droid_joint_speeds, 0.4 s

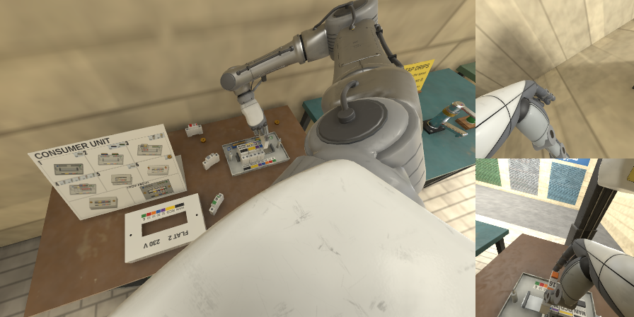R joints 53 76 -81 106 110 -92 -105, 385 -467 167, -21 -31 -93, -85 52 2, 25, tips 14 21 134, 15 75 135, 7 49 68, -11 47 61. L joints -25 53 74 123 -95 52 -87, 379 538 671, 84 -53 7, -54 -84 7, 104, tips 9 10 133, 25 -112 135, 6 -113 135, -11 -113 131. Torso joints 935. Base. Head -43 58. Camera 102 -47 760, 38 -36 -85, -69 -73 0

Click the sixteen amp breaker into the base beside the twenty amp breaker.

[-0.03, -0.03, -0.03, 0.02, -0.11, 0.00, -0.08, 0.91, 0.000, 0.000, 0.000, 0.000, 0.000, 0.000, 0.000, 0.000, 0.000, 0.000, 0.000, 0.000, 0.00, 0.00, 0.00, 0.00, 0.00, 0.00, 0.00, 0.00, 0.000, 0.000, 0.000, 0.000, 0.000, 0.000, 0.000, 0.000, 0.000, 0.000, 0.000, 0.000, 0.000, 0.000, 0.000, 0.000, 0.00, 0.00]
